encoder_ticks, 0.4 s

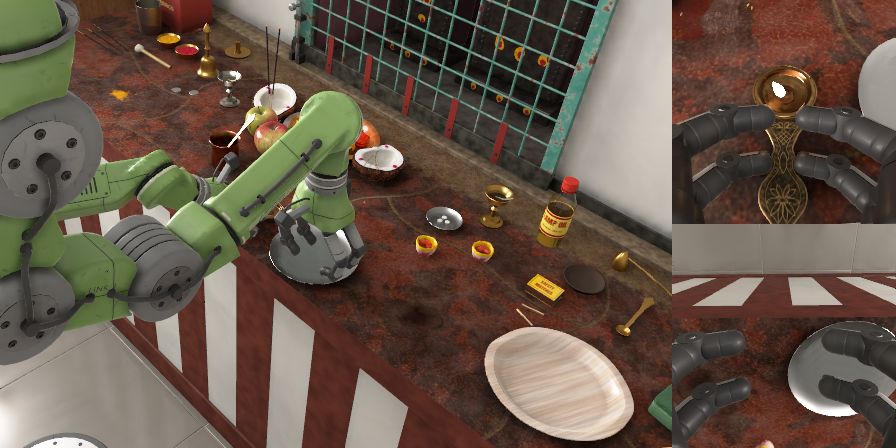R joints -1 -15 71 57 121 146 31, 493 -193 110, 0 0 -100, -2 100 0, 48, tips 18 -32 131, 18 32 131, -18 32 131, -18 -32 131. L joints -27 -22 36 80 142 56 -74, 560 40 20, 76 -6 -64, -7 -100 0, 12, tips 18 14 131, 18 -14 130, -18 -16 131, -18 15 131. Torso joints 663. Camera -97 -704 832, 60 49 -64, 69 -72 10
2039,1874,2852,2694,3424,3713,2400,48,18,-32,131,18,32,131,-18,32,131,-18,-32,131,1746,1799,2458,2954,3663,2688,1205,12,18,14,131,18,-14,130,-18,-16,131,-18,15,131,663

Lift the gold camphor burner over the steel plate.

2038,1874,2851,2694,3425,3713,2401,48,18,-32,131,18,32,131,-18,32,131,-18,-32,131,1699,1714,2464,3027,3614,2707,1260,12,18,14,131,18,-14,131,-18,-6,126,-18,6,126,663
